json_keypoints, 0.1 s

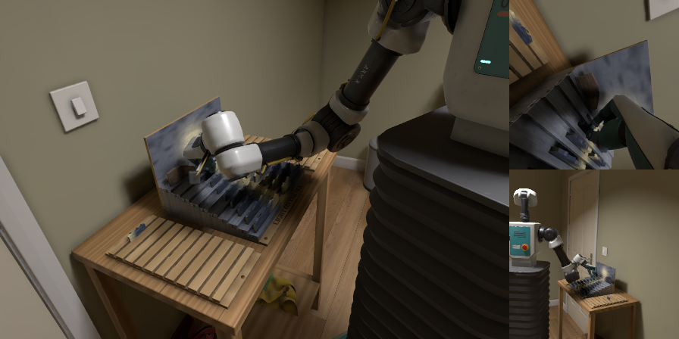R 299 -502 942, -40 -32 -86, 47 -88 11, 0, tips 15 39 125, 16 54 126, 7 44 65, -10 42 57, -22 41 53. Base. Camera 554 158 1354, -44 -74 -52, -84 54 -6
{"arm": {"points": [347.2, -463.6, 1045.3, 293.9, -493.3, 941.4, 303.3, -510.9, 943.6], "thumb": [15.0, 39.1, 124.8], "index": [16.1, 54.2, 126.2], "middle": [6.5, 44.2, 64.6], "ring": [-10.4, 42.5, 57.3], "little": [-21.9, 41.4, 52.5]}, "base": [0.0, 0.0, 0.000]}

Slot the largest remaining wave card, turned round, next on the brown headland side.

{"arm": {"points": [347.7, -463.6, 1046.4, 297.3, -491.6, 940.7, 306.5, -509.3, 942.9], "thumb": [16.7, 49.0, 121.8], "index": [17.3, 44.4, 123.0], "middle": [6.5, 44.3, 64.6], "ring": [-10.5, 42.7, 57.0], "little": [-21.3, 40.6, 53.2]}}
